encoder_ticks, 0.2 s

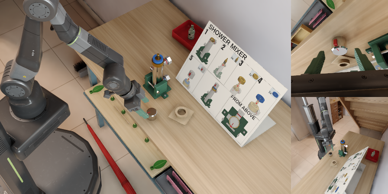R joints 54 31 107 0 12 -1, 300 -439 63, 30 -41 -86, 81 59 0, 66. Torso joints 401. Camera -406 -968 1368, 47 35 -81, 60 -80 0
2661,2399,3265,2052,2182,2042,66,401

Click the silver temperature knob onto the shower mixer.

2661,2424,3255,2053,2167,2041,66,401
